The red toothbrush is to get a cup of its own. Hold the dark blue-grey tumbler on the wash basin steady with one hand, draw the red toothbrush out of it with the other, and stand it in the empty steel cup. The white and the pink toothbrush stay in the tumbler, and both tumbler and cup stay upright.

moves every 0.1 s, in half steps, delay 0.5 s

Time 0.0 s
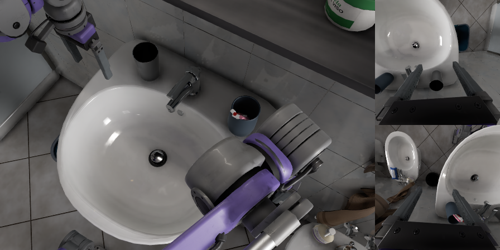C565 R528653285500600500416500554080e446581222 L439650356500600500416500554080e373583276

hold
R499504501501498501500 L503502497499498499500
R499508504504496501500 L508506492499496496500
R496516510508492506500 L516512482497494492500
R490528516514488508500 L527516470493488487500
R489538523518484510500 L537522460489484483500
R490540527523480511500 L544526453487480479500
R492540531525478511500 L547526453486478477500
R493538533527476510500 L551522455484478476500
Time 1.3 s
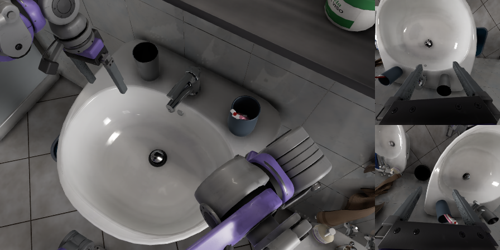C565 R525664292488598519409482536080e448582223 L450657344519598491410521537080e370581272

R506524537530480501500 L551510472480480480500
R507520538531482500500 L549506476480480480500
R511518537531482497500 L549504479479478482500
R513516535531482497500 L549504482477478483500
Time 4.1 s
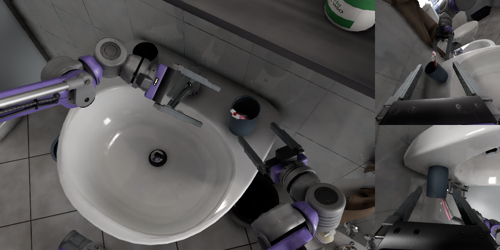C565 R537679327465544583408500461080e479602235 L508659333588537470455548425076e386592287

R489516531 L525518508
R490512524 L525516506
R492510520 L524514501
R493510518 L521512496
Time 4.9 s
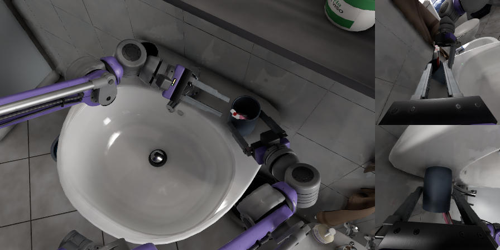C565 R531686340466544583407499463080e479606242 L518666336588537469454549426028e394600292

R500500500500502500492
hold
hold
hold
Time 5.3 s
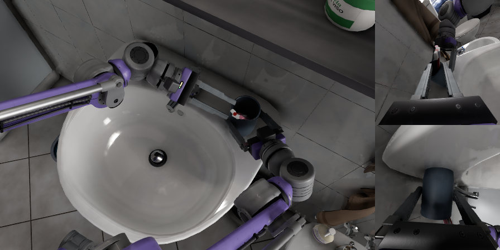C565 R530688343466544583407499463080e479607243 L521667336587537469453549426028e396602293

hold
hold
R500500500500500500496 L506506497
L513510493499498501500
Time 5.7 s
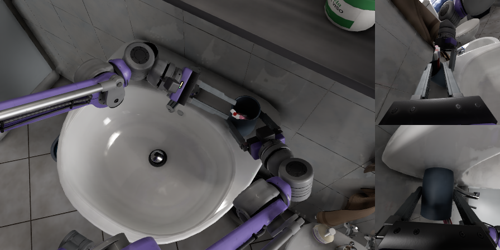C565 R530688343467544584407499464075e479607243 L521667336587537469453549426028e396602293

L516508493
L514506494
L513506496
L510504496
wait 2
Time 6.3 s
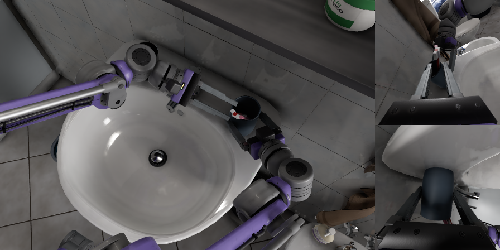C565 R530688343467544584407499464075e479607243 L522668335588537469453548426028e397603293

L501500501500500500480
hold
L500500500
hold
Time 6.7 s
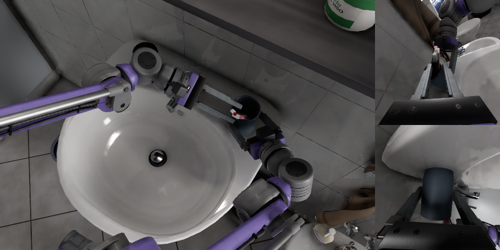C565 R530688343467544584407499464075e479607243 L525669334588537469453548426028e399603293

hold
L500500500500500500497
hold
hold
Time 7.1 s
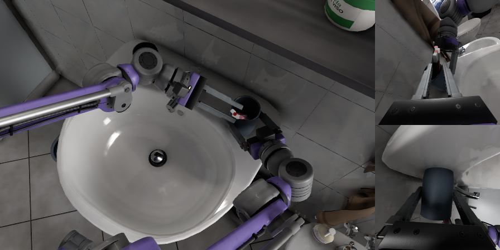C565 R530688343467544584407499464075e479607243 L525669334588537469453548426011e399604293

hold
hold
L497496503499500499500
L493492504496502499500
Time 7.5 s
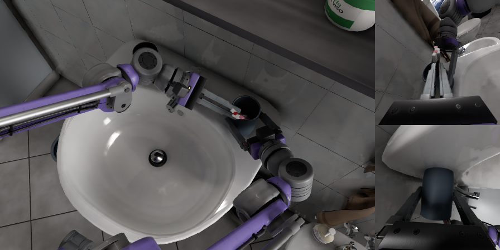C565 R530688343467544584407499464075e479607243 L525669334588537469453548426006e399604293

L490490507494504497500
L489486508493504496500
L490482504493504496500
L493476501496502499500
L496462496500500500500
L496446490504498501500
L497430486506498503500
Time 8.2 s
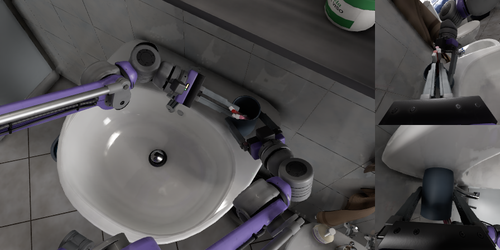C565 R530688343467544584407499464075e479607243 L523668335588535466453547425006e398604294

L497424483506498503500
L499428484504496501500
L497438486504496501500
L497456492
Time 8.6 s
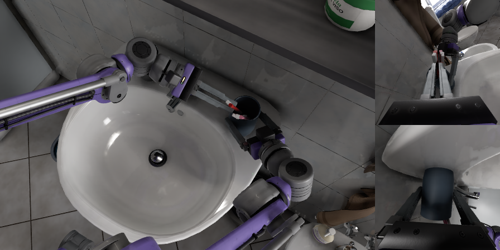C565 R530688343467544584407499464075e479607243 L522661335588533465453546425006e395600292

L499474496
L501488499500500500500
hold
hold
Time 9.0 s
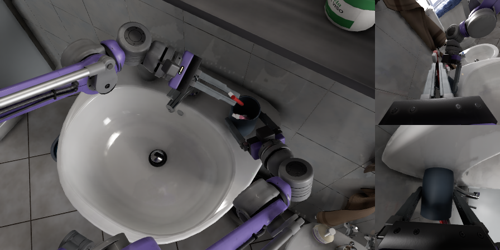C565 R530688343467544584407499464075e479607243 L521645331588536468453548425006e390593286

hold
R500500500500500500510 L489500506500498500500
L476498513500496500500
L453494524500494500500
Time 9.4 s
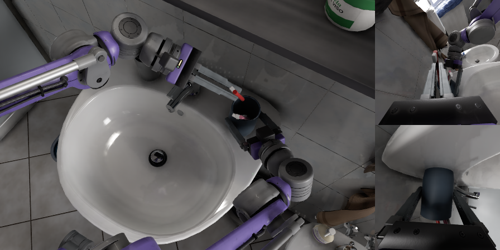C565 R530688343467544584407499464075e479607243 L521640330588537469453548426006e389592285

R500498500 L435490534499492501500
R503496494 L419488544499490501500
R504492487 L410488551497488500500
R507490482 L405492555497486500500
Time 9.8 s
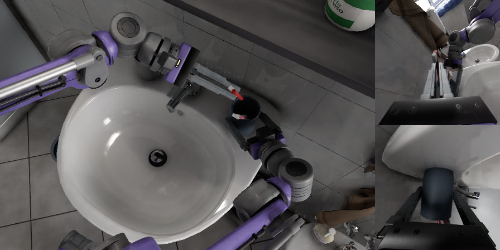C565 R530688343467544584407499464080e479607243 L519640332588537471455548425006e387591284

R507490479 L408496558499486501500
R507490479 L411500561500488500500
R508488477 L412506565500488500500
R513484470 L414512567499486501500
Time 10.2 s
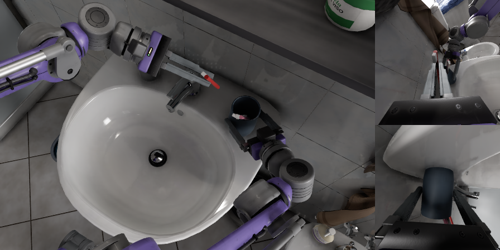C565 R531687342467544584407499464080e479606242 L502637341590537477460547421006e378586281

R516480462 L418514568499486501500
R514474452 L427514562499488501500
R511470443 L436512555499490501500
R499466436 L456508538499494501500
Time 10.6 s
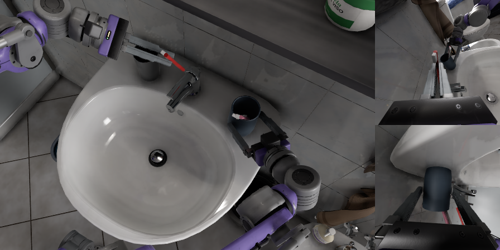C565 R532685337467544584407499464080e479605240 L482637354592537486468546417006e371584279

R486462432 L473506521500496500500
R479464436 L487502510
R477468443
R484478459
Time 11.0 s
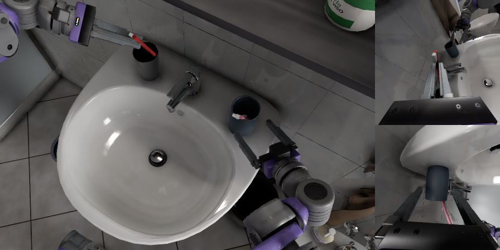C565 R535679327467544584407499464080e478601235 L465640368592538494476545414006e369584281

R491486475
R497494489
hold
hold
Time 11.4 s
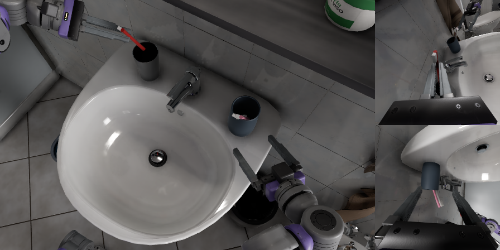C565 R532671313467544584407499464080e471593228 L461641371593538495477545414006e368584282

L500512503
L501526504
L503544508
L503560514499498501500
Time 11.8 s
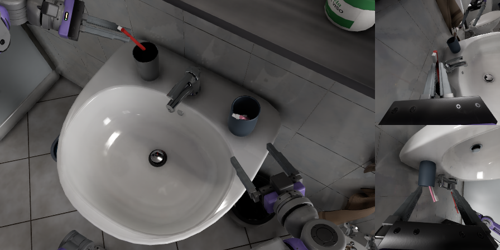C565 R530669309467544584407499464080e469591226 L462641371592538495477545414006e368584282

L504570516
L504570516
L504560513
L501548510
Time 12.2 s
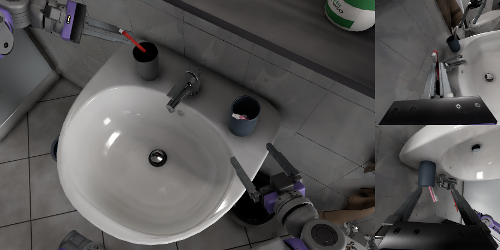C565 R530669309467544584407499464080e469591226 L462646372593538495477545414006e369586285

L500536506
L500526503
L500520503
L500516503
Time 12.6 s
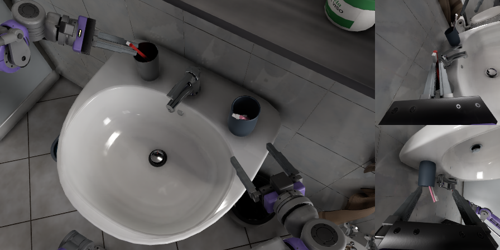C565 R530669309467544584407499464080e469591226 L463661375592538496478544413006e372590293

L501510501
hold
hold
hold
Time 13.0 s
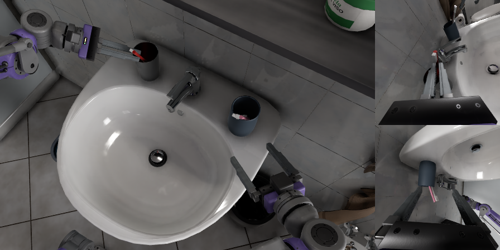C565 R530669309467544584407499464080e469591226 L463667376592538496478544413006e373593296

L500500500500500500526
hold
hold
hold
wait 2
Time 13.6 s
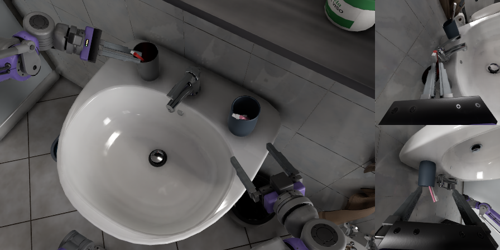C565 R530669309467544584407499464080e469591226 L463669376592538496478544413006e374593297

L494496500
L486494500
L472488500
L459482499
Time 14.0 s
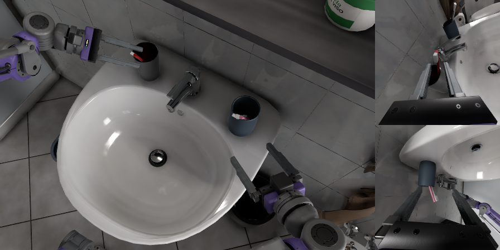C565 R530669309467544584407499464080e469591226 L463669376592538496478544413032e374593297

L450474487
L452468469
L456464456
L462464451
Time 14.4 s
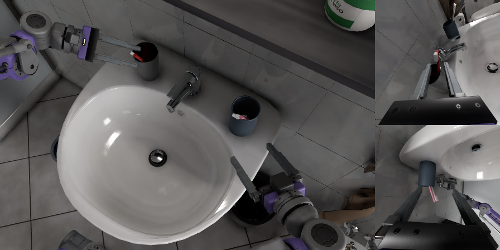C565 R531669309467544584407499464080e469591226 L460667376592538496478544413032e372592296

L469472458
L480482472
L490490484
hold
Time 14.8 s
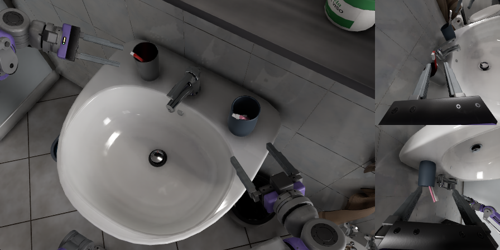C565 R530669309467544584407499464080e469591226 L449661371592538496478544413032e368586288

hold
hold
L500500500
hold
